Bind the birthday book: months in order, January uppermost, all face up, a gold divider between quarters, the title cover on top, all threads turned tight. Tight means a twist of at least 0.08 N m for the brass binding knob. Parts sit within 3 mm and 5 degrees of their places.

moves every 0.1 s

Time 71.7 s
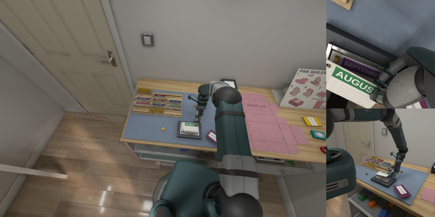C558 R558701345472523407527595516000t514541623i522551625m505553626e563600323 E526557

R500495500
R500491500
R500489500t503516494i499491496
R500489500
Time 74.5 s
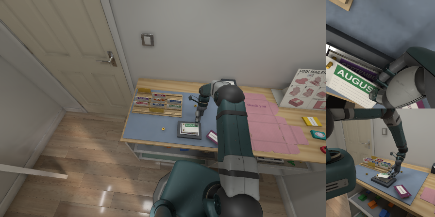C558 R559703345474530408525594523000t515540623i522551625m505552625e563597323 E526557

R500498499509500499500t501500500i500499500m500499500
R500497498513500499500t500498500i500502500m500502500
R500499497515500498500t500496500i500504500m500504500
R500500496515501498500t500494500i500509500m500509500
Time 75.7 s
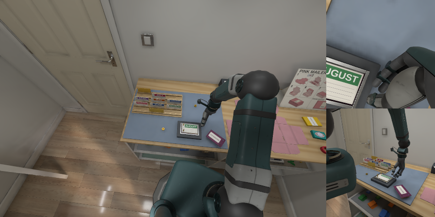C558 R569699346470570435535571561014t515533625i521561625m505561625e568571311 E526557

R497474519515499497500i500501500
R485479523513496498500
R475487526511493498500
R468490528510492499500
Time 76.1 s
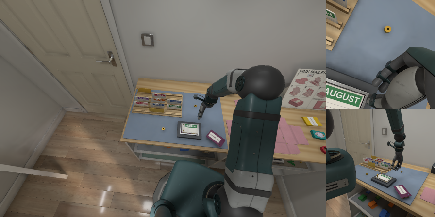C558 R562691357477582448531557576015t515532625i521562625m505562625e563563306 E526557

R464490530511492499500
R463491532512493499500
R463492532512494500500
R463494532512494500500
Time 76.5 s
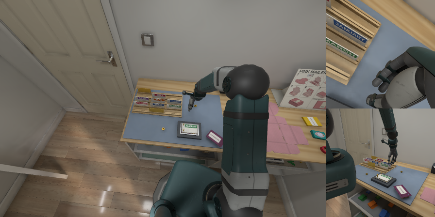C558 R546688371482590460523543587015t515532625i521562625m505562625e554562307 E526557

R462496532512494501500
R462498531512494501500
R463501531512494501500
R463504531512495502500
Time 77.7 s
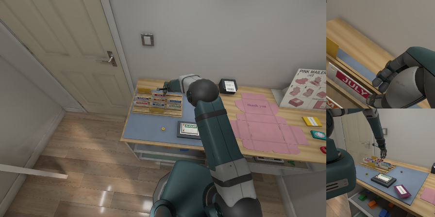C558 R503695409478598500503501600015t515532625i521562625m505562625e535585317 E526557

hold
R500500500501500500500
hold
hold
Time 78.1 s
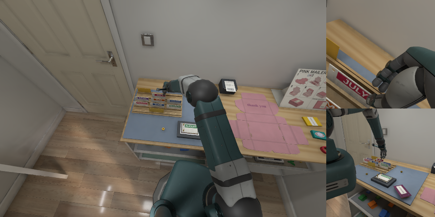C558 R503695409478597501503500600015t515532625i521562625m505562625e534585317 E526557

R501510499
R501519499
R500518500
R500512500
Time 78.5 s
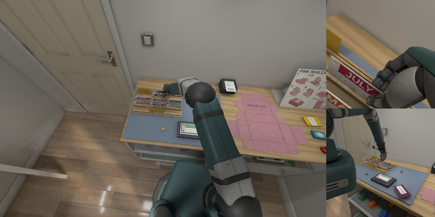C558 R503701409478597501503500600015t515532625i521562625m505562625e534589318 E526557

R501506499
hold
R500500500
Rt500506500i500496500m500495500
hold
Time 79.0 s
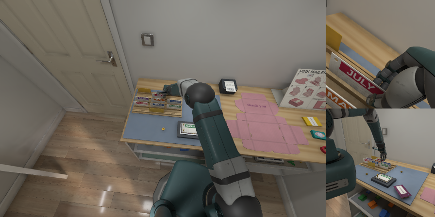C558 R503703409478597501503500600014t515533625i521561625m505561626e534591319 E526557

Rt500506500i500496500m499495500
Rt500506500i500495500m499494500
Rt500505500m500495500
Rt500505500i500495500m500494500
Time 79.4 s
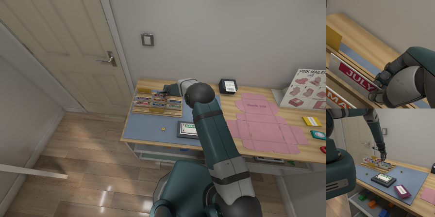C558 R503702409478597501503500600000t516540625i521556625m504554626e534591319 E526557

R500495500t500502499i500495500m500499499
R500486500t500506498i500497499m500498499
R500475500t501514495i499494497m501496497
R501466499500500500500t502521492i499490495m501494497
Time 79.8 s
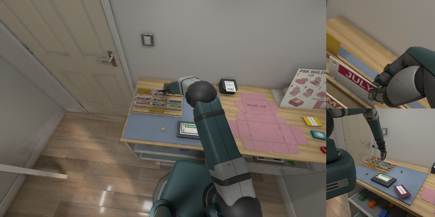C558 R503697409478597501503500600000t516541625i521554626m504553626e534586317 E526557

R504462496498500499500t502521491i499489494m501493496
R509464490494501498500i499488495
R515474483489502497500
R521488476485503496500t501518492m500492497
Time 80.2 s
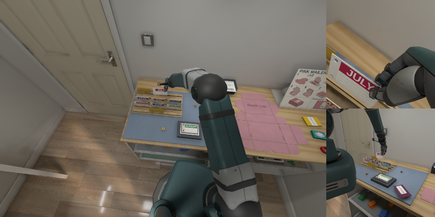C558 R507682405480598493504508600000t516543624i521555625m505553625e537574312 E526557

R524498473482503496500i499487495
R525501473481503496500
R525501472481503496500
R525501472482503497500
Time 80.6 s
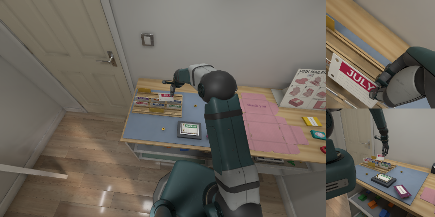C558 R518682392485593468510534594000t516542624i520554625m505552626e541571311 E526557

R526502473482503497500
R526502473481504497500
R526503472481504497500
R526503472482504498500
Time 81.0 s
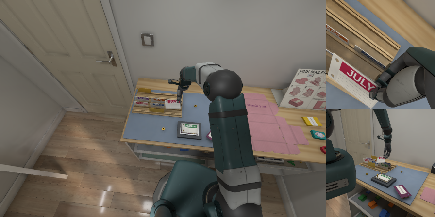C558 R529682379486582445517557580000t516542624i520554625m505552626e545571312 E526557

R526503472482504498500
R526503472481504498500
R525503473481505499500
R525503473482505499500
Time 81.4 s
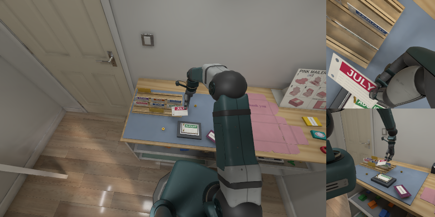C558 R541682366484565426524576561000t516542624i520554625m505552626e550574314 E526557

R525503472482505500500
R524503472482505500500
R523503473483506500500
R523505473483506500500
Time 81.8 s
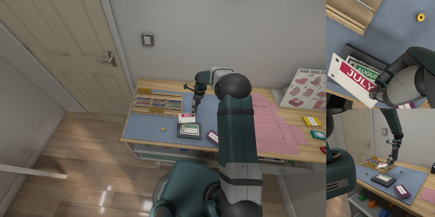C558 R552683353477544413529589537000t516542624i520554625m505552626e557579317 E526557

R520511477483505501500
R514521484484504501500
R507526491487502501500
R502525496491501501500
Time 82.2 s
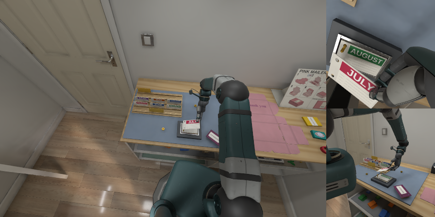C558 R558690345470522407529595513000t516542624i520554625m505552626e563592321 E526557

R500518498495500500500
hold
R500502500
hold
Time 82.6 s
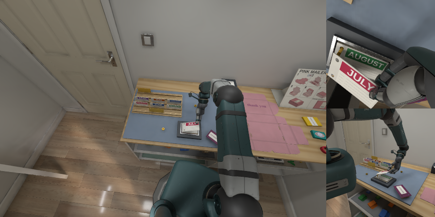C558 R558694345470518406529595509000t516542624i520554625m505552626e563598323 E526557

hold
R499498501502500499500
R498496501503501499500
R498495500503501498500
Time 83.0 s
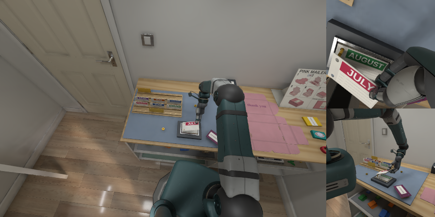C558 R558693345470521407530595511000t516542624i520554625m505552626e563596322 E526557

R499496500503501498500
R500498501
R500502500
R500504500
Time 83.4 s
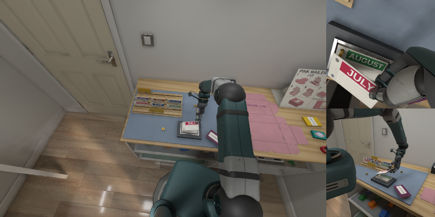C558 R558693345469523408531594513000t516542624i520554625m505552626e562594322 E526557

R500505500
R501506500
R501506500
R501506499
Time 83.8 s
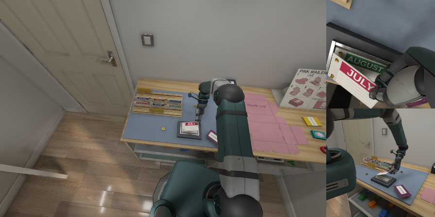C558 R558696345469523408531594513000t516542624i520554625m505552626e562596322 E526557

R500506498
R500507499
R500507501
R500505501
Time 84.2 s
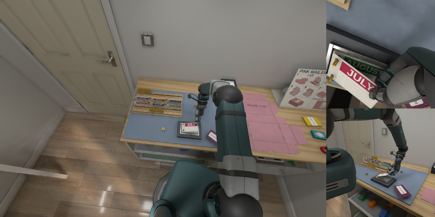C558 R558699345469523408531594513000t516542624i520554625m505552626e562598323 E526557

hold
hold
hold
R500498500504500500500t500509496i500493497m500497498
R500497499509500499500t500499500i500499500m500499500
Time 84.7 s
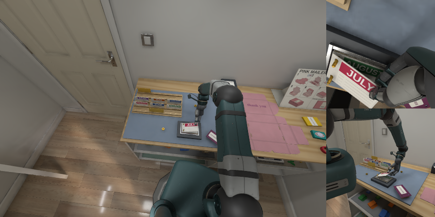C558 R558699345469525408531594515000t516542624i520554625m505552626e562597322 E526557

R500498498513500499500t500498500i500502500m500502500
R500500497515500498500t500497500i500505500m500505500
R501504496515501498500t500493500i500508500m500509500
R503507496513501499500t500492500i501508500m500508500
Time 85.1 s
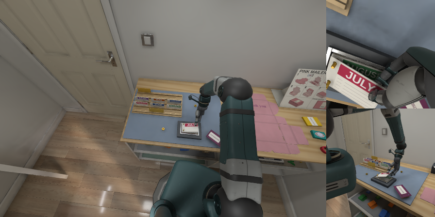C558 R558700344469544416533588534005t515538624i520558625m505557625e562584319 E526557

R507508497510502499500t500494500i501503500m500505500
R511507498506503499500t500498500m500501500
R515504497504504499500
R517499498505505499500i500499500
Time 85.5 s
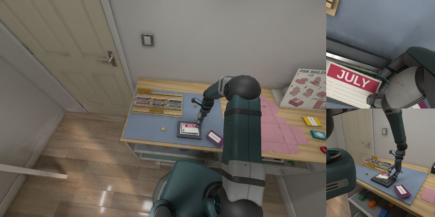C558 R563703343467554422536583542014t515533624i521562625m505561626e566580316 E526557

R515491502508504499500
R512484507512503498500t500499500i500501500m500501500
R505477514515501497500
R496474518516498497500
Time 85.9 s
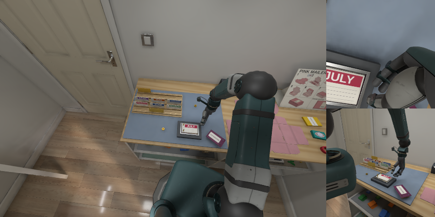C558 R568697347465567434540574554015t515532624i521562625m504562626e568570311 E526557

R483479517514495498500
R471486514512492498500
R464490513512490499500
R461490513513490499500
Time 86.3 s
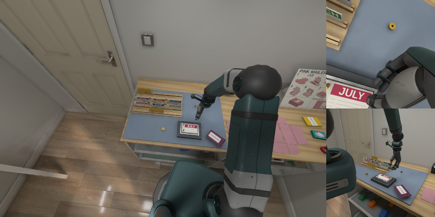C558 R557691354474580446535560572016t515532624i521562625m504562626e560562306 E526557

R459490513514490499500
R458492513514490500500
R457495514514490501500
R457497515514491501500
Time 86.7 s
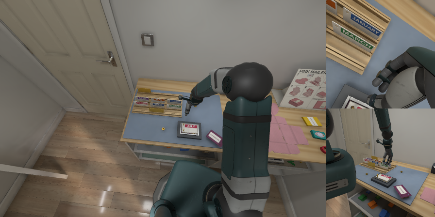C558 R539688361481590461522543588016t515532624i521562625m504562626e550558302 E526557

R457500514515491502500
R456503514515491502500
R455507514515491503500
R455510514515492503500
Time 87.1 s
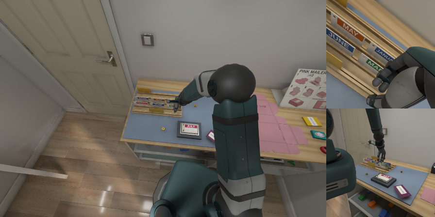C558 R520689368483596479508523597016t515532624i521562625m504562626e541559302 E526557

R456512513514492504500
R458512513514493504500
R466511511511494504500
R476508507508496503500
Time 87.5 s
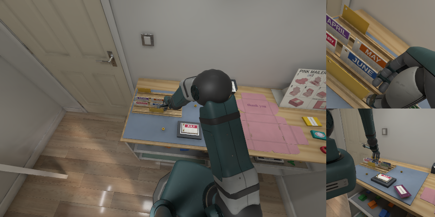C558 R503694374479598496496504600016t515532624i521562625m504562626e533566306 E526557

R488504503
R496501501
R499501500
hold
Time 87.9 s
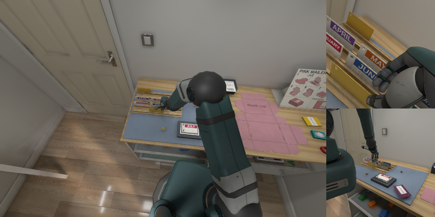C558 R499695375477597499495500600016t515532624i521562625m504562626e531568306 E526557

R500502500
R500510500
R500518501499500500500
R500518501
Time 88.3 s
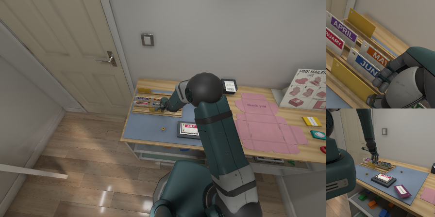C558 R499699375478597498495501600016t515532624i521562625m504562626e530571308 E526557

R500512500
R500506499
hold
hold
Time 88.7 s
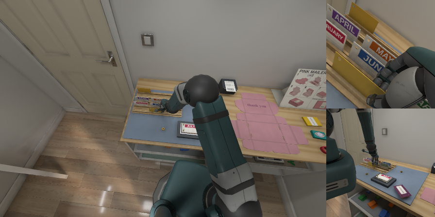C558 R499703375478597498495501600016t515532624i521562625m504562626e530574310 E526557

Rt500505500i500496500m500494500
hold
Rt500505500i500495500m500494500
Rt500505500i500495500m500494499
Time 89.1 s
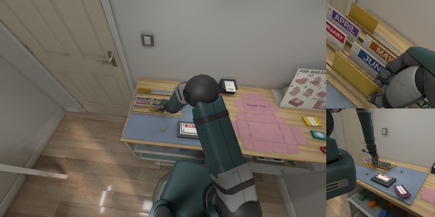C558 R499703375478597498495501600006t515537624i521558625m505556626e530574310 E526557

Rt500505500i500495500m500494500
Ri500495500
R501498500t500505500i500495500
R501490500t500507497i500496498m500498498
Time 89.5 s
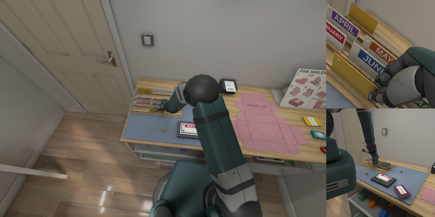C558 R499702375478597498495501600000t515539625i521554626m504552626e530573309 E526557

R500481500t501514494i499492496m500496497
R500471500t502520491i499489494m500494496
R501463499499500500500t502518492
R507462496495501499500t502518493i499488495m500493497
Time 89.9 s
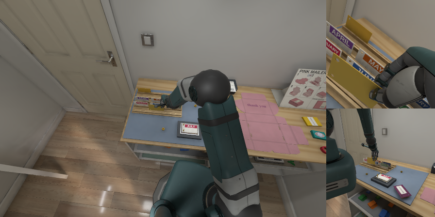C558 R500688375478597497495502600000t516542624i521553625m504552625e532565304 E526557

R513467494491502497500
R520481491487503496500
R525494489484504495500
R527500489483504495500
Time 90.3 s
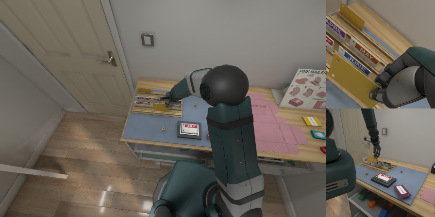C558 R509681370484596478502522597000t515541624i520553625m504551625e537557299 E526557

R527501489482504495500
R527501488482505495500
R527502488482505496500
R528502488483504496500
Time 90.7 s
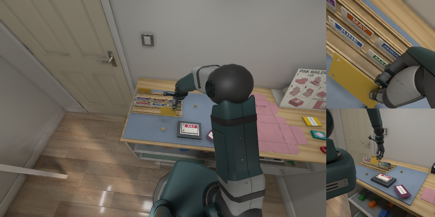C558 R521682364488588454511547588000t515541624i520553625m504551625e541558301 E526557

R528502489483504497500
R527502489482505497500
R527502488482506497500
R527502488483506498500
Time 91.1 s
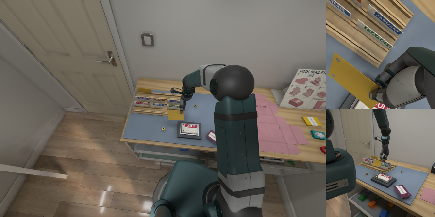C558 R533682358487574434520568571000t515541624i520553625m504551625e546563306 E526557

R526502488483505498500
R526503487482505499500t501517493m501493496
R526503487482506499500
R526503488483506499500
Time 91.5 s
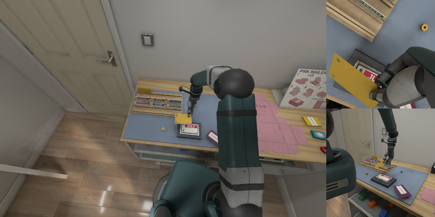C558 R545683352481554418527583549000t515541624i520553625m504551625e552570312 E526557

R526503488483506500500
R525504487483506500500
R523507488483506501500
R518515491484505501500
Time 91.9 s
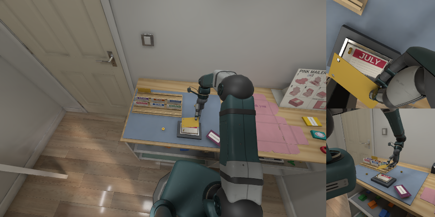C558 R556684346473532409529593523000t515541624i520553625m504551625e560580317 E526557

R512524494486504501500
R505526497490502501500
R501523499493500501500
R500513499
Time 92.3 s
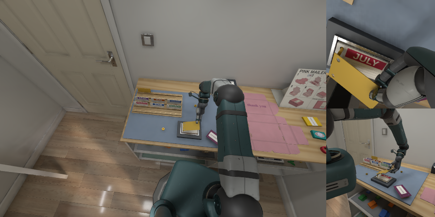C558 R558694345470518406529595509000t515541624i520553625m504551625e563597323 E526557

R500504499
hold
hold
R497498501502500499500
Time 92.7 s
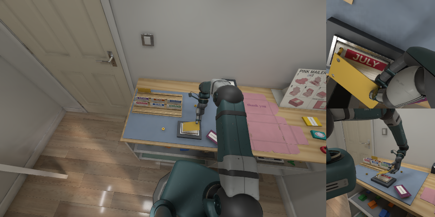C558 R558694345470518406529595510000t515541624i520553625m504551625e563598323 E526557

R496496501504500499500
R497498500504500499500
R499501500
R500504500
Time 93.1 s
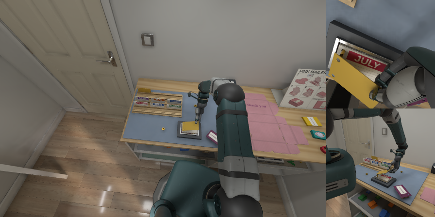C558 R557694345471523407530594514000t515541624i520553625m504551625e562594322 E526557

R500506500
R501506501
R501505501
R501506499
